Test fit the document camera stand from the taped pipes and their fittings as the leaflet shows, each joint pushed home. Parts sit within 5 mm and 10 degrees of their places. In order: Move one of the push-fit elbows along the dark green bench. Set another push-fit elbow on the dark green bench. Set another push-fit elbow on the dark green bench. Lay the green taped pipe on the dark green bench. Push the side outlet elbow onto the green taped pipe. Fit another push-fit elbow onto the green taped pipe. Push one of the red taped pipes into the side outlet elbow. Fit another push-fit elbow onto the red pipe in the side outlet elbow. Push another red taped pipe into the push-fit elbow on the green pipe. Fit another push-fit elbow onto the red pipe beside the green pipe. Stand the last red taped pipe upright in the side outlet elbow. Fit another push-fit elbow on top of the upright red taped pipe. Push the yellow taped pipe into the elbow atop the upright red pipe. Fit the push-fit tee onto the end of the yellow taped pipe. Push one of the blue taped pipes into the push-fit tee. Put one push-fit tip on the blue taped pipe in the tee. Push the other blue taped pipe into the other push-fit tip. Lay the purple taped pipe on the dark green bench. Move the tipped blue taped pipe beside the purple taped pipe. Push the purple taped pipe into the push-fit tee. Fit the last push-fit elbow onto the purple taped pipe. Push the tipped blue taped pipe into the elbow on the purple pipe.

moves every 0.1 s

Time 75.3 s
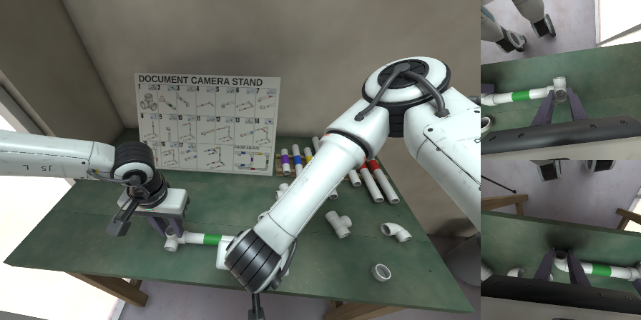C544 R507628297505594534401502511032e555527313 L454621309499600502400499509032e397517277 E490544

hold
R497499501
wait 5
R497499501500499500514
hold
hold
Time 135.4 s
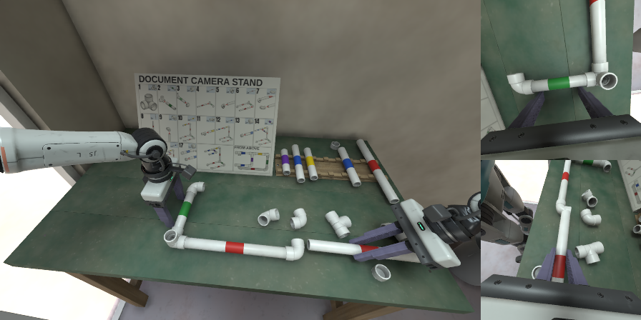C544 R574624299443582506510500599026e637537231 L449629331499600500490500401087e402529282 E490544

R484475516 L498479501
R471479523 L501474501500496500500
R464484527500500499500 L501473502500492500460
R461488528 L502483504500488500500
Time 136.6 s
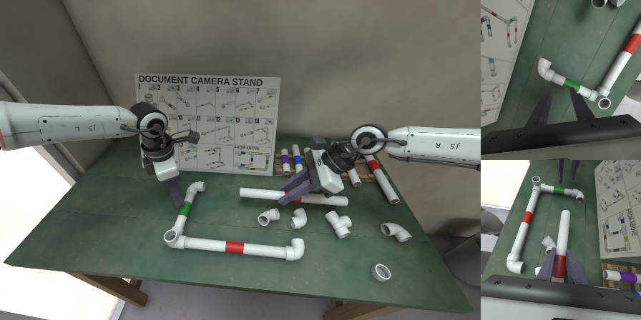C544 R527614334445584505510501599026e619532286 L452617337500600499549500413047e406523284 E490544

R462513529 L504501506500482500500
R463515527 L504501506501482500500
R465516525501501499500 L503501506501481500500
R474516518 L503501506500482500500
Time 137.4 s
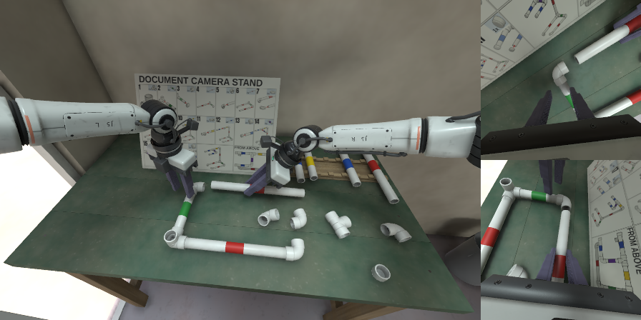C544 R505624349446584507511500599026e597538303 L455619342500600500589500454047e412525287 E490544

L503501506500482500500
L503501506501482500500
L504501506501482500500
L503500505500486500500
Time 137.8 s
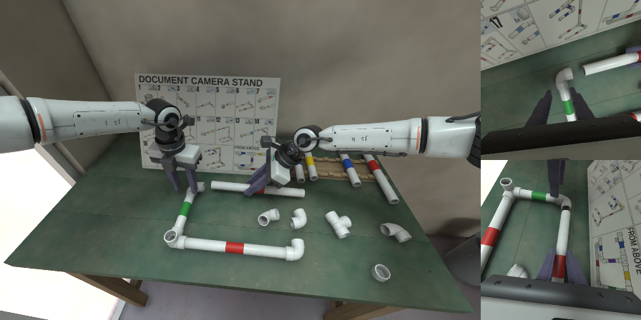C544 R505624348446584506511500599026e597538303 L457619345500600500598500480047e415525288 E490544

L502501503500490500500
L501501501500495500500
L500500500
hold
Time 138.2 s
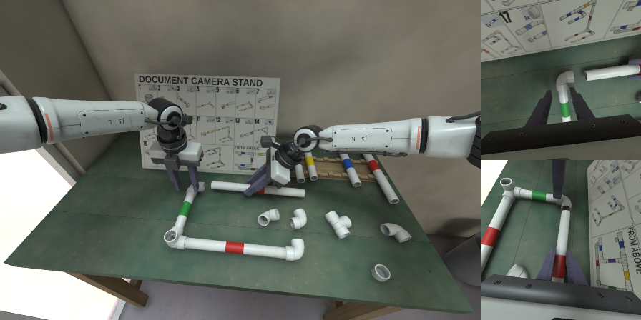C544 R505624348446584506511500599026e597538303 L457619346500600500599500489047e416526288 E490544

hold
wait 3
L501506500
L501513500
L502519499
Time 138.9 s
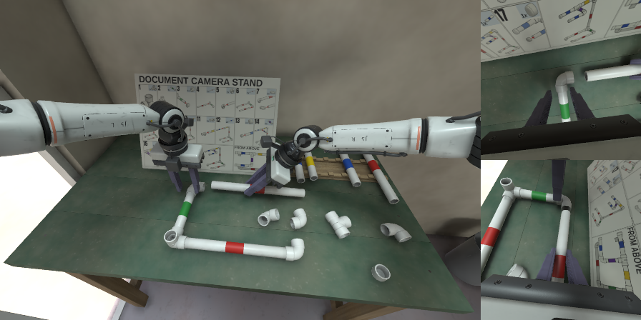C544 R505624349446584506511500599026e597538303 L458622345500600500599500489047e416527289 E490544

L502521500
L501517500
L500510500
hold
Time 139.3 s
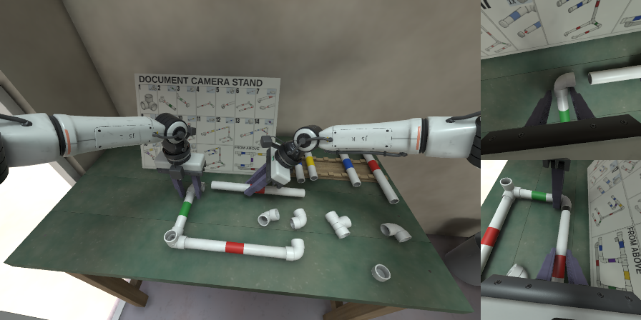C544 R505624348446584506511500599026e597538303 L458629345500600500599500489047e418532289 E490544

hold
L501499500501500500460
L500500500500500500460
L500500500500500500460
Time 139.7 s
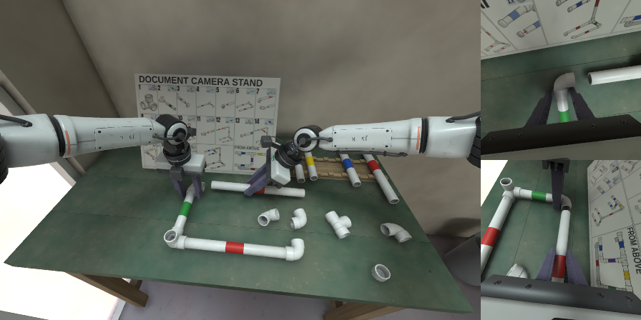C544 R505624349446584506511500599026e597538303 L458629345500600500599500489047e418532289 E490544

hold
L500500500500500500490
L500500500500500500490
L500500500500500500490
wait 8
L500499500
R499500500 L500499500501500500500
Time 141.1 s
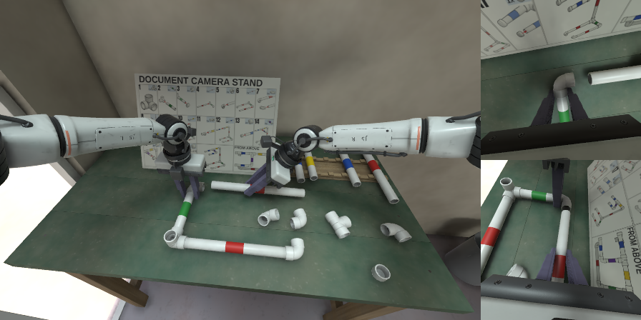C544 R505624348446584506511500599026e597538303 L458629345500600500599500489032e418532289 E490544

R494501500 L500498500502500500500
R488503501500501500500 L500497500502500500500
R488504501 L500497500502500500500
R492504500 L500496500502500500500
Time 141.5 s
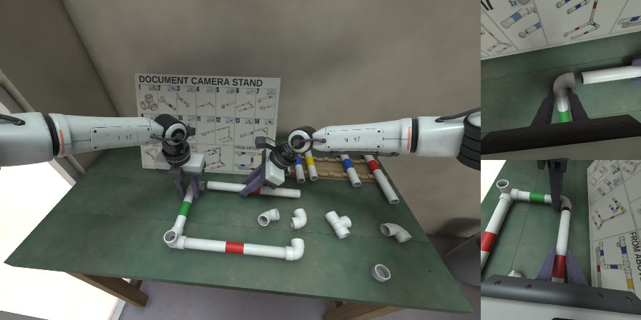C544 R501626349446584507512500599026e594538305 L458628345500600503599500489032e416530289 E490544

L500497501502500500500
L500498501502500500500
R500500500
hold
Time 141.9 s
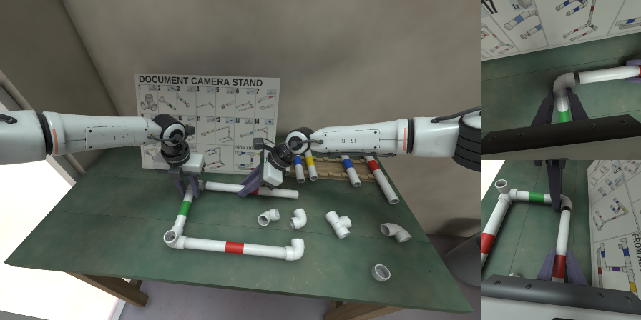C544 R500626349446584507512500599026e593539305 L458627345501600505599500489032e415529289 E490544

hold
L500500500
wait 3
R497500500
R494499501
R492499501
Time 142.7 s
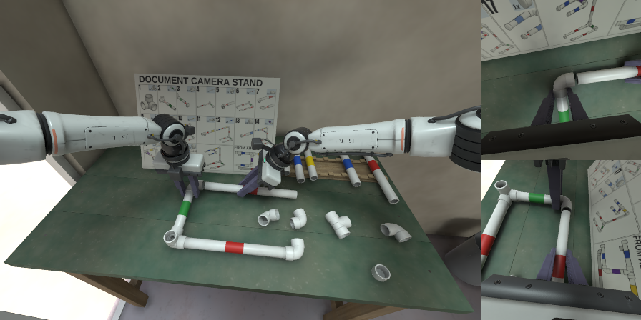C544 R499626349446584507512500599026e592539306 L458627345501600505599500489032e415529288 E490544

R492499501
R491500501
R492500501
R494500501
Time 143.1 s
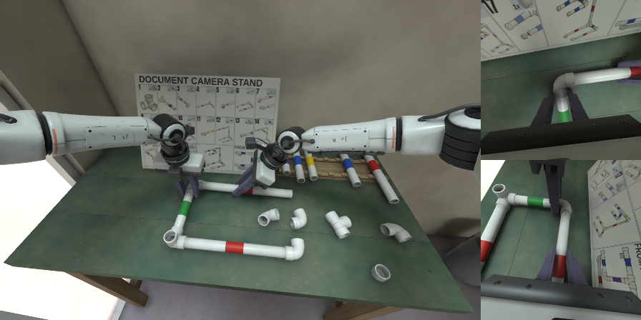C544 R495626349446584507512500599026e589539307 L458627345500600505599500489032e415529288 E490544

R495499501500500500500
R496499501
hold
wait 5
R498500500500500500514
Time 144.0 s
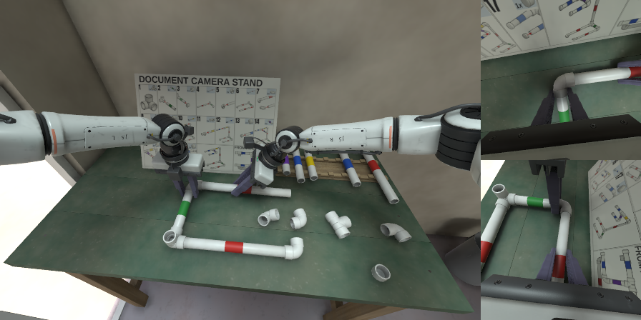C544 R495626350446584506511500599026e588539307 L457627345500600505599500490032e415529288 E490544

hold
hold
hold
hold
hold
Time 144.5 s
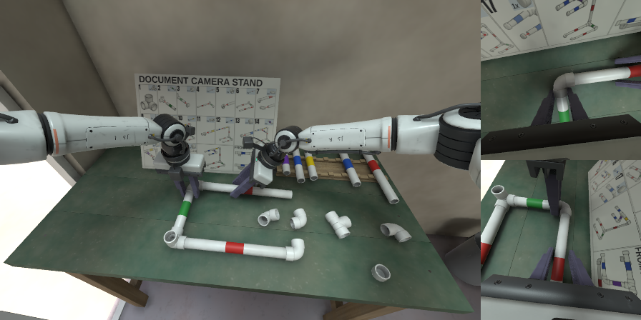C544 R494626350446584506511500599040e588539308 L458627345500600505599500489032e415529289 E490544

R501497500
R504494499
R509487499
R514479499
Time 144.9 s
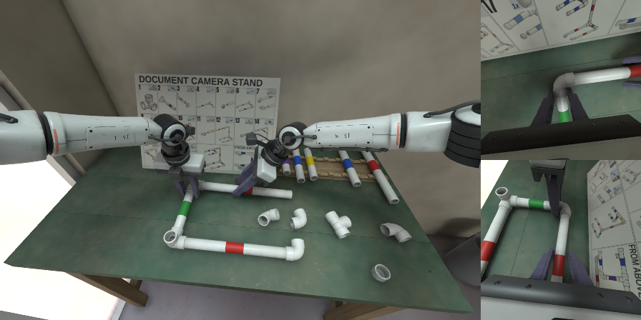C544 R497622349446584506511500599040e590537307 L458627345500600505599500489032e415529289 E490544

R516476497499502500500
R518480496498506498500
R519487495497509496506e512480493
R519493493495513495500 Le502497501
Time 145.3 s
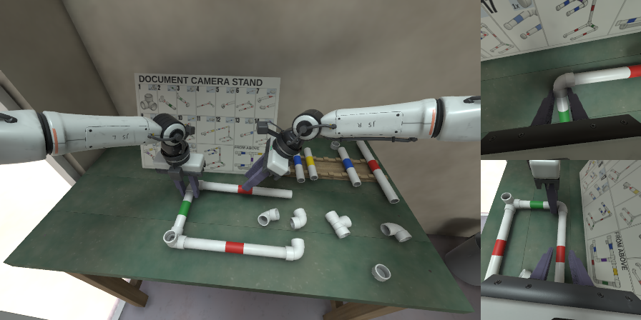C544 R505614347451586509522503597040e597530303 L458627345500600505599500489032e415529289 E490544

R519496492494515495500
R520497492495515494500
R520497492495516493500
R519496492494516494500
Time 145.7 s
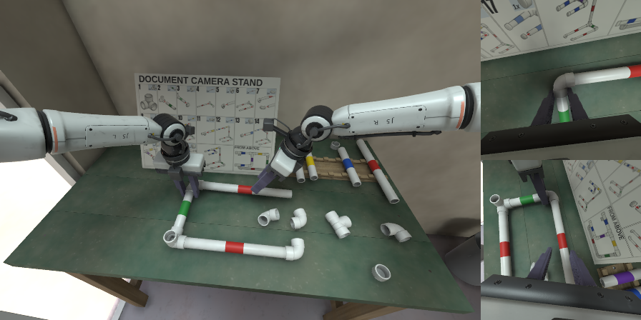C544 R514612344461591513546507589046e600522301 L458627345500600505599500489032e416528289 E490544

R519496491494516494500
R520495491494516494500
R519494491494516494500
R519493491495516494500
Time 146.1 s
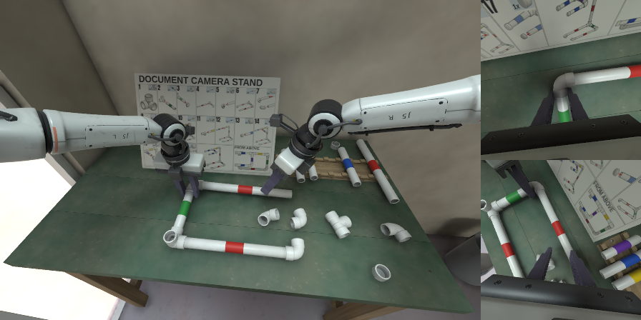C544 R522610340472595513567509574046e602517298 L458627345500600505599500489032e416528289 E490544

R520494490494516493500e504495496
R519497490494516494500e504500497
R519500491494516494500
R519502491495515494500
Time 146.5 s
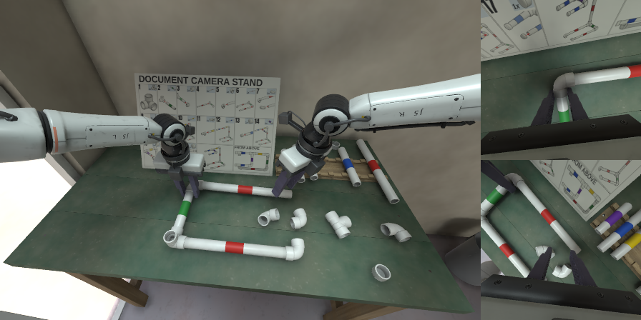C544 R531609336484598510584508554046e604516297 L458627345500600505599500489032e416528289 E490544

R519505490495515494500
R520509490494516494500e502507500
R520510490494516494500e502511501
R519512490494516494500
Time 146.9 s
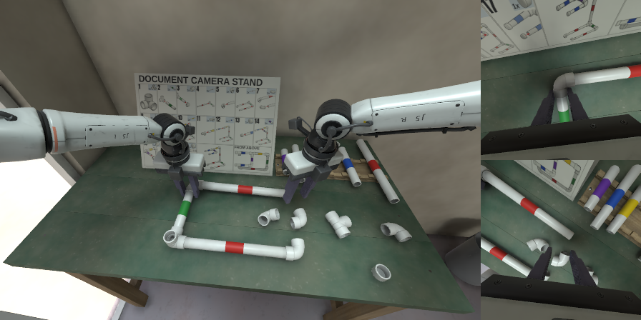C544 R540613331495600504595504531046e605517296 L458627345500600505599500489032e416528289 E490544

R516510491495514494500
R512508492497510495500
R507505495498506498500
R503502498
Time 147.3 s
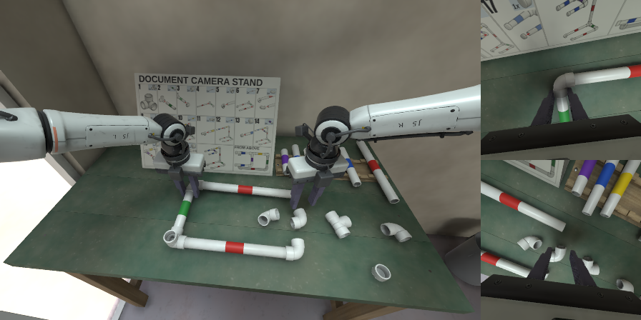C544 R544616328500600499598500518046e605518296 L458627345500600505599500489032e416528289 E490544

hold
hold
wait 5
R500510500
R500521499e497515505
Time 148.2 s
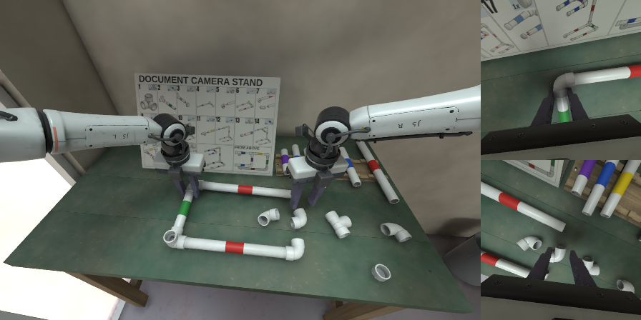C544 R544616328500600500598500518046e605519297 L458627345500600505599500489032e416528289 E490544

R500527499e498520505
R500527500500500500500e497517505
R500520499
R500511499
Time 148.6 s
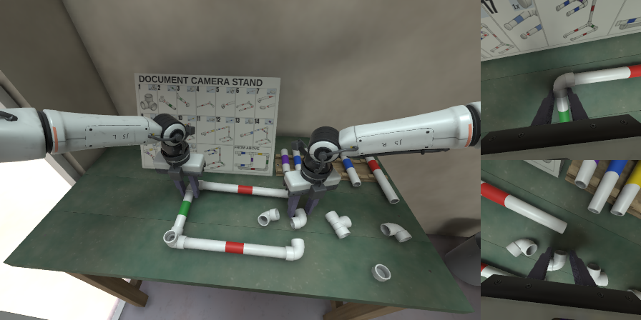C544 R544628328501600499598500518046e604526299 L458627345500600505599500489032e416528289 E490544

hold
hold
R500500500500500500460
R500500500500500500460
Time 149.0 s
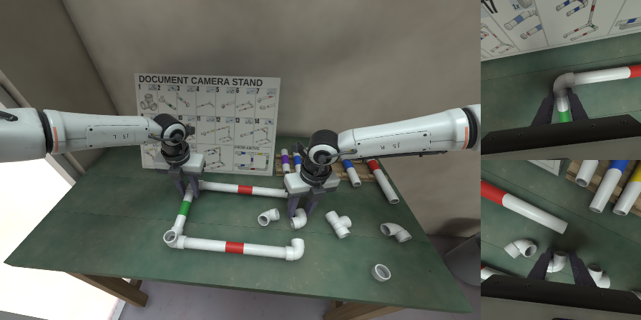C544 R544629328501600499598500518046e604527299 L458627345500600505599500489032e416528289 E490544

R500500500500500500460
R500500500500500500462
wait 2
R500499500
R500494500
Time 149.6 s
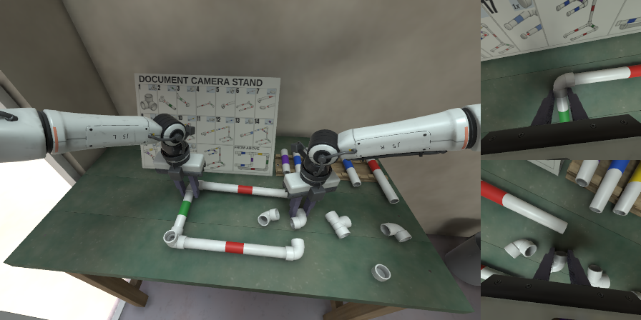C544 R544629328501600499598500518032e604527299 L458627345500600505599500489032e416528289 E490544

R500487500
R500479501500499500500
R500475501500497500500
R501482502500492500500
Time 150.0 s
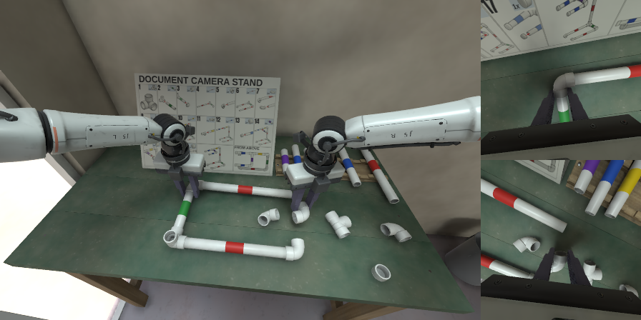C544 R544620328500600500598500522032e606524297 L458627345500600505599500489032e416528289 E490544

R502492503500487500500
R501499505500484500500
R501503506500482500500
R502504506500481500500
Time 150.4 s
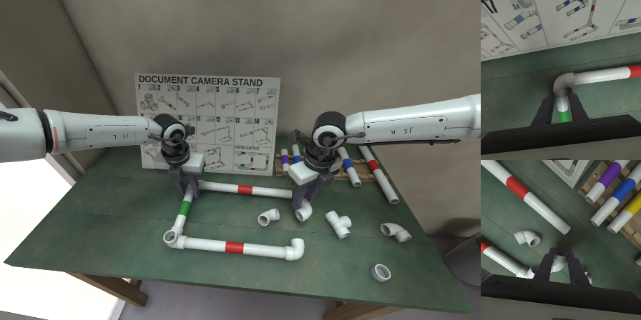C544 R545620330501600499589500546032e606524297 L458627345500600505599500489032e416528289 E490544

R502503506501482501500
R502504505501482501500e498500501
R502504505500482500500
R501503506500482500500
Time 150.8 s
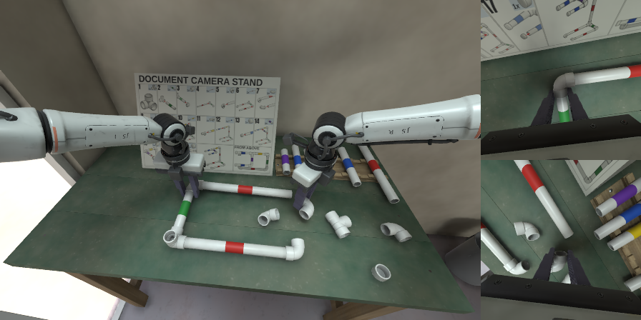C544 R546621333500600500572500569032e605524297 L458627345500600505599500489032e416528289 E490544

R502503505500482500500
R502504505500481501500
R501504505500481501500
R501503506501482500500
